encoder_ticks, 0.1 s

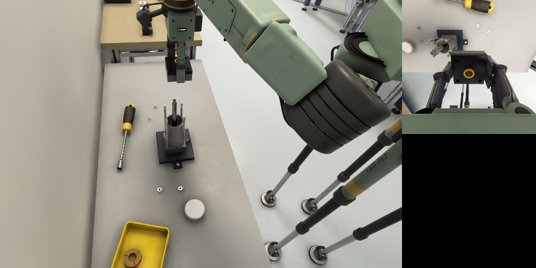R joints -62 113 70 105 62 102 -68, 656 20 221, 0 0 -100, 31 -95 0, 59. Torso joints 602. Base. Camera 575 513 584, 1 -63 -78, -99 -11 8
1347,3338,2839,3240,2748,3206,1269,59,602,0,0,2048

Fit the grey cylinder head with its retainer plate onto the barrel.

1288,3325,2824,3228,2758,3232,1334,52,603,0,0,2048
